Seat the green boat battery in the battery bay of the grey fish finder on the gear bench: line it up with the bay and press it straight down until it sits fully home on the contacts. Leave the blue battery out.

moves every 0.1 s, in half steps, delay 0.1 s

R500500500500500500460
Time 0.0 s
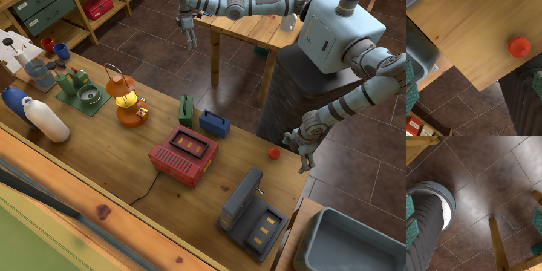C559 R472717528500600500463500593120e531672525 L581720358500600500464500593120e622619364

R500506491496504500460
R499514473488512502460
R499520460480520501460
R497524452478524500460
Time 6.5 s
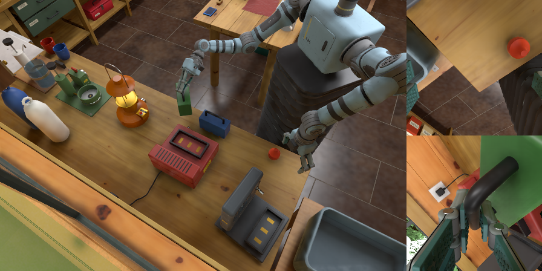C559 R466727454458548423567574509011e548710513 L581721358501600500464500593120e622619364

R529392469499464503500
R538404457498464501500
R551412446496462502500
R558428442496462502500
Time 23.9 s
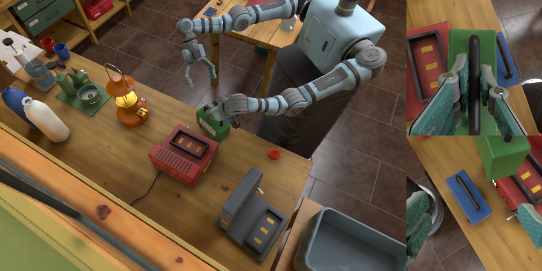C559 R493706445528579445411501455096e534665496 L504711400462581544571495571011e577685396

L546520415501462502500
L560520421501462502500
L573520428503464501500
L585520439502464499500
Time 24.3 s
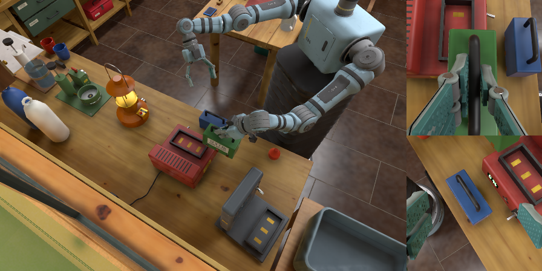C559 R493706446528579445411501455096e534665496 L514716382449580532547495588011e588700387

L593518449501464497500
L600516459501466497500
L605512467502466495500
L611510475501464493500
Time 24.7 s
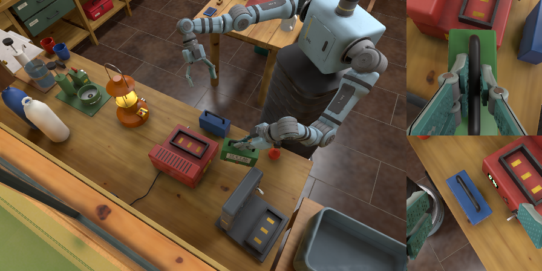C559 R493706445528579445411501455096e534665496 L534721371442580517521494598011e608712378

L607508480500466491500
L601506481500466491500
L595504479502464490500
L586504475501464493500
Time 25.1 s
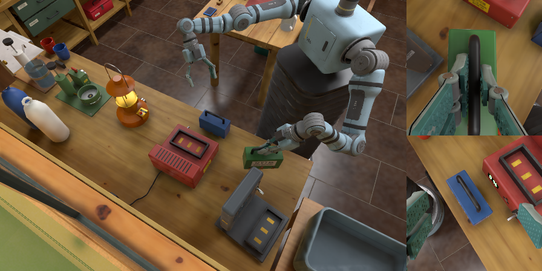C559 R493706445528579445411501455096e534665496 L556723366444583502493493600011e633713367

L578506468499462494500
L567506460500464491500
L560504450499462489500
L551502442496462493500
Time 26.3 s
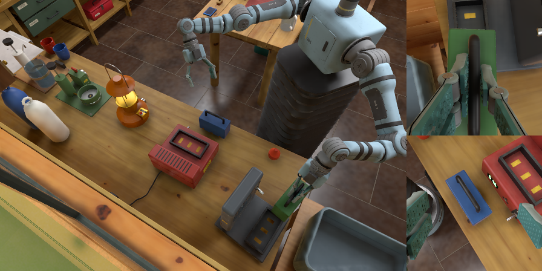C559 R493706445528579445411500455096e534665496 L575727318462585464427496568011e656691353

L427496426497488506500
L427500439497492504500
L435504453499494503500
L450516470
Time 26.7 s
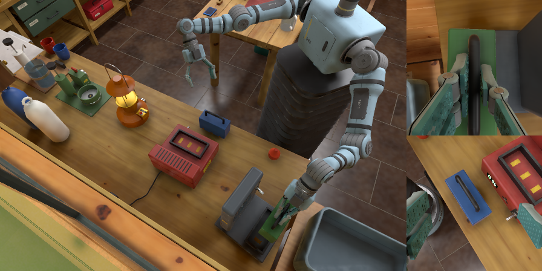C559 R492706445528579445411501455096e534665496 L560729302463584462422494563011e630701358

L467526485
L488530499497500499500
L499524507
L503510510
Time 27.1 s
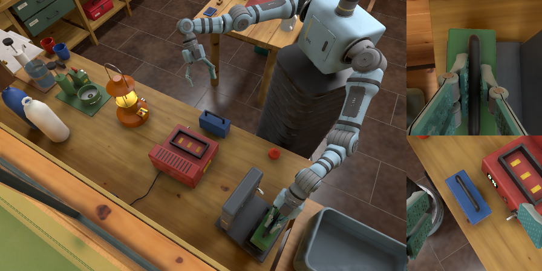C559 R493706445528579445411501455096e534665496 L555737297463584460421495561011e619700361

hold
hold
hold
L497494508501502502500
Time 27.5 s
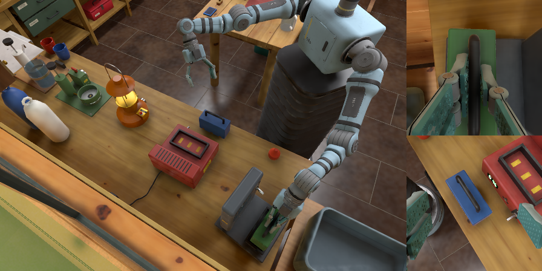C559 R493706445528579445411501455096e534665496 L555738298463584460421495562011e620701362

L497496511502502504500
L498494510502500504500
hold
hold
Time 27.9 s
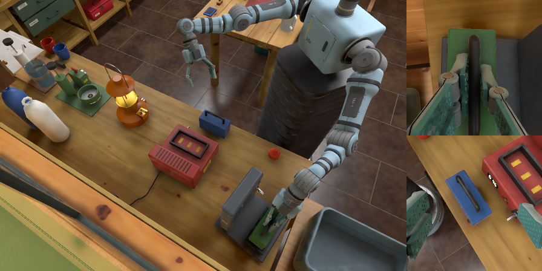C559 R493706445528579445411501455096e534665496 L554739299461584462422492562011e620701362

hold
L504492503
L505494502
L506498503
L505504504
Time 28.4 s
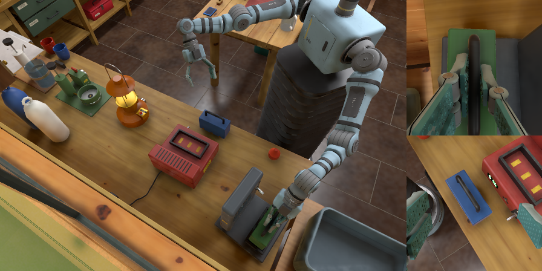C559 R493706445528579445411501455096e534665496 L554739299461584462422492562011e620701362

L502508504
L501512502
L501518502
L498524501
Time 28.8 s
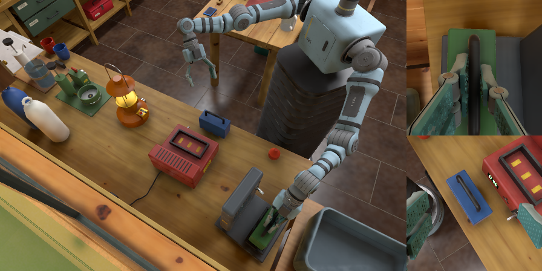C559 R493706446528579445411500455096e534665496 L554741299461583461422492562011e620702362

L499524498
hold
L498520496
hold
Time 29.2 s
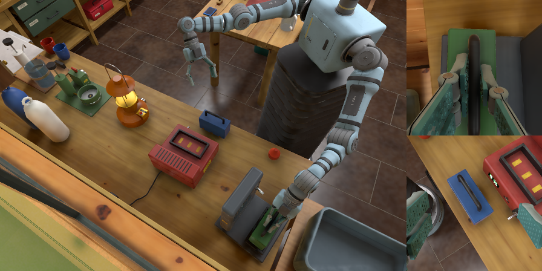C559 R493706447528579445411500455096e534665496 L555742299460583461422492562011e620702362

hold
L499524498502498499500
L498532496
L498536496
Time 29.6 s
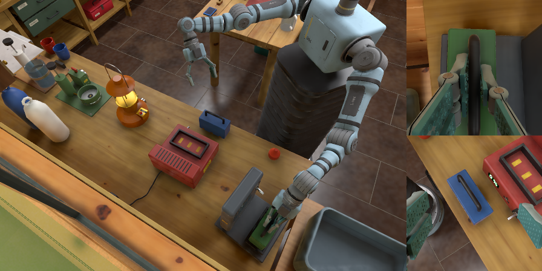C559 R493706447528579445411500455096e534665496 L554743299461583461422492562011e620702363

L497534495
L497532495
L498528496
L499528498501500497500
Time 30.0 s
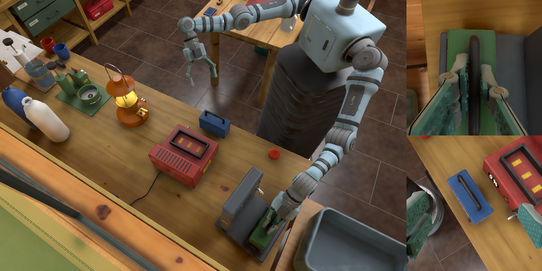C559 R493706447528579445411500455096e534665496 L554746298460583461422492561011e619702363

hold
hold
hold
L501512502
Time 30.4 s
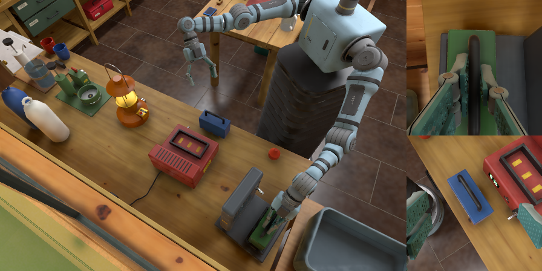C559 R494705447528579445411500455096e534665496 L554746298460583460422492561011e619703363

L502498504
L502492504
L501490502
L502488504
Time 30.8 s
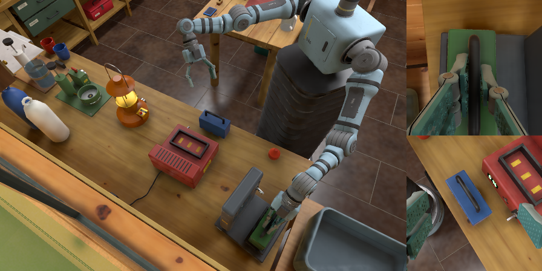C559 R493706445528579445411501455096e534665496 L554746298461584461422492561011e620704363

hold
hold
L502490504500500500522
L503490505500500500532
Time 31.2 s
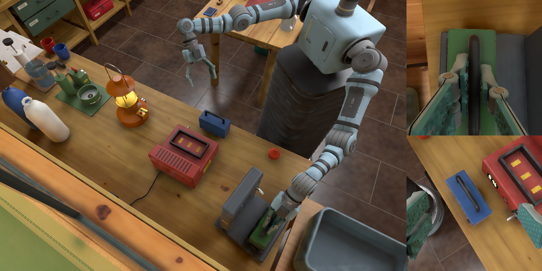C559 R493706445528579445411501455096e534665496 L554746298462584461422492562011e620703363

L508476511
L516464517500500500540
L522444520
L526428523502500499527
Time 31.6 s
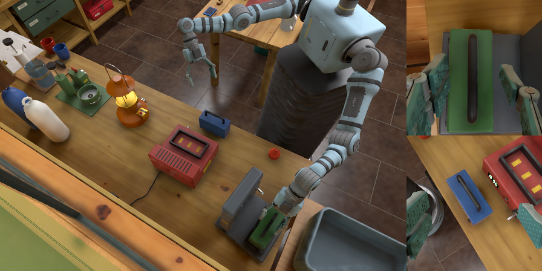C559 R493706446528579445411501455096e534665496 L556739301461583460421493561060e622703362

L527424526
L527424526
L524436524
L516456518
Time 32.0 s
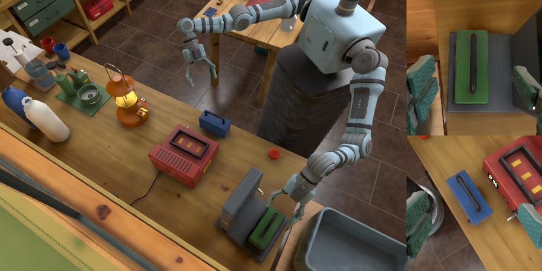C559 R493706446528579445411501455096e534665496 L562722306461583460421493561084e630700358

L508478511
hold
L500502500
hold
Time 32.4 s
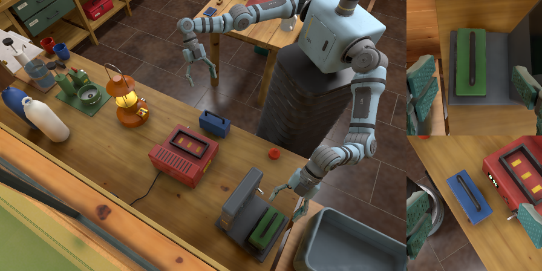C559 R493706446528579445411501455096e534665496 L563718308461584461421493561084e632698356

hold
hold
L500500500
hold
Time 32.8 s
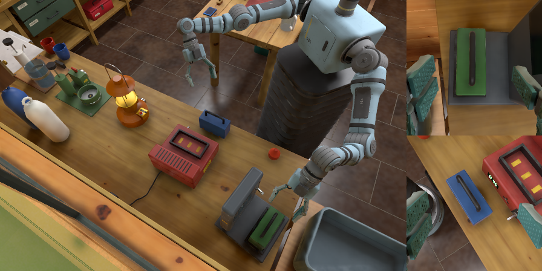C559 R493706446528579445411501455096e534665496 L563718308462584461421492561084e632698356

hold
hold
L500500500
hold
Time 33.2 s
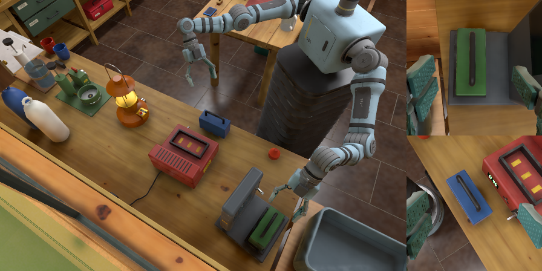C559 R493706446528579445411501455096e534665496 L563718308462584461421492561084e631698356

hold
hold
hold
hold
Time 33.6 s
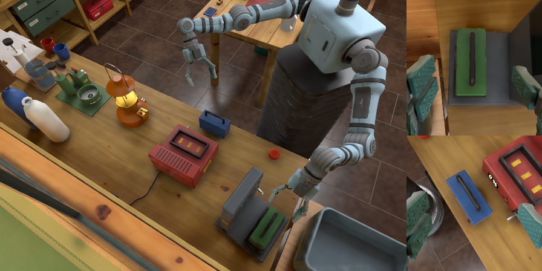C559 R493706446528579445411501455096e534665496 L563718308462584461421492561084e631698356

done
